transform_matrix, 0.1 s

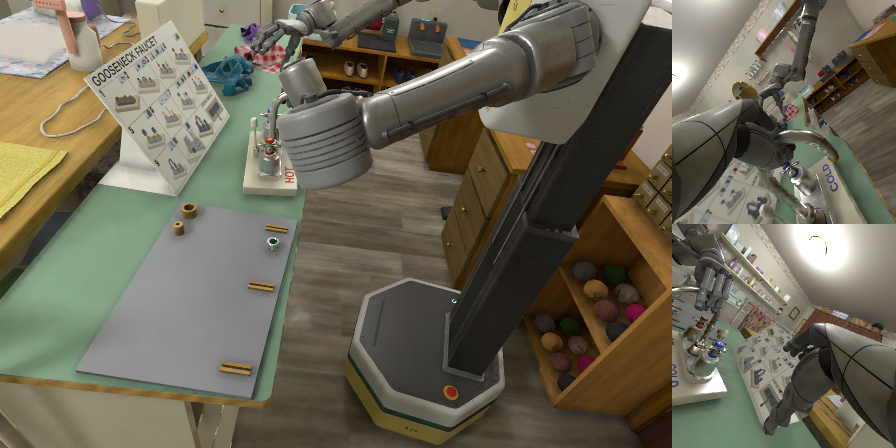R 698 -210 1032, 27 55 -79, 35 70 62, 104, tips 9 -10 133, 25 112 135, 6 113 135, -11 113 131. L 561 4 1023, 27 -39 -88, -26 85 -46, 0, tips 18 -49 133, 26 -58 137, 5 -41 129, -11 -48 129. Base. Camera 273 934 1479, 11 -75 -66, -96 -25 12
right matrix: -0.895 0.352 0.273 0.698 0.445 0.705 0.553 -0.210 0.002 0.616 -0.787 1.032; gripper: 0.104; thumb: 0.009 -0.010 0.133; index: 0.025 0.112 0.135; middle: 0.006 0.113 0.135; ring: -0.011 0.113 0.131
left matrix: -0.926 -0.264 0.269 0.561 -0.356 0.850 -0.389 0.004 -0.126 -0.456 -0.881 1.023; gripper: 0.000; thumb: 0.018 -0.049 0.133; index: 0.026 -0.058 0.137; middle: 0.005 -0.041 0.129; ring: -0.011 -0.048 0.129
base: 0.000 0.000 0.000

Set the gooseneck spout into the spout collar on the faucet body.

right matrix: -0.895 0.352 0.273 0.698 0.445 0.705 0.552 -0.210 0.002 0.616 -0.788 1.032; middle: 0.007 0.113 0.135
left matrix: -0.926 -0.265 0.269 0.561 -0.356 0.850 -0.387 0.005 -0.127 -0.455 -0.882 1.023; thumb: 0.018 -0.047 0.132; index: 0.026 -0.058 0.136; middle: 0.005 -0.044 0.129; ring: -0.011 -0.051 0.129
